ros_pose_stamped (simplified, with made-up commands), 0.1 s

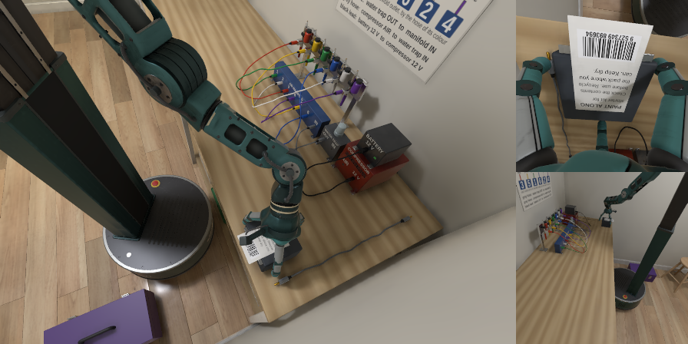R 520 -220 822, 0 1 -100, -10 100 1, 148, tips 0 -87 150, 73 42 151, -73 42 151. Base. Camera 441 -419 1432, 3 55 -84, 99 9 9
pose: {position: {x: 0.5201, y: -0.2196, z: 0.8221}, orientation: {x: -0.048, y: 0.999, z: 0.004, w: 0.002}}
gripper: {position: 0.1478}
thumb: {thumb_x: 0.0000, thumb_y: -0.0873, thumb_z: 0.1496}
index: {index_x: 0.0728, index_y: 0.0420, index_z: 0.1513}
middle: {middle_x: -0.0734, middle_y: 0.0424, middle_z: 0.1510}
base: {forward: 0.0000, left: 0.0000, turn_left: 0.000}

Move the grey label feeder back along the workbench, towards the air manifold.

pose: {position: {x: 0.5199, y: -0.2196, z: 0.8180}, orientation: {x: -0.048, y: 0.999, z: 0.003, w: 0.002}}
thumb: {thumb_x: 0.0000, thumb_y: -0.0898, thumb_z: 0.1493}
index: {index_x: 0.0785, index_y: 0.0454, index_z: 0.1490}
middle: {middle_x: -0.0778, middle_y: 0.0449, middle_z: 0.1494}
